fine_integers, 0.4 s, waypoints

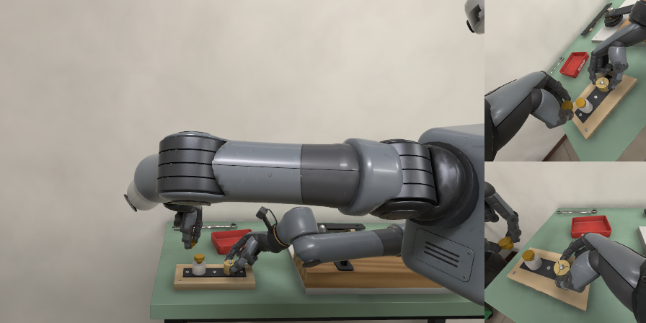R 555 198 42, 18 65 -73, 91 -39 -12, 18, tips 17 22 124, 26 69 125, 6 44 75, -13 40 67. L 595 302 114, 2 0 -100, -72 69 -1, 16, tips 17 -32 123, 25 -65 125, 6 -63 125, -14 -43 56. Base. Camera -294 729 571, 82 -52 -25, -53 -85 5
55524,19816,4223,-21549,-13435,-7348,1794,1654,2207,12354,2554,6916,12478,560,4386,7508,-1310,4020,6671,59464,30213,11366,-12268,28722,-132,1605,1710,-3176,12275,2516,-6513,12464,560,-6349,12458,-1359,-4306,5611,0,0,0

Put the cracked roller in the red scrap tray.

55531,19819,4703,-21556,-13431,-7350,91,1702,3268,12192,2452,6169,12292,560,4392,7101,-1313,4025,6264,59460,30195,11384,-12267,28721,-129,112,2100,-6181,10973,2414,-4688,11846,560,-4743,11745,-1338,-4258,5631,-2,1,0
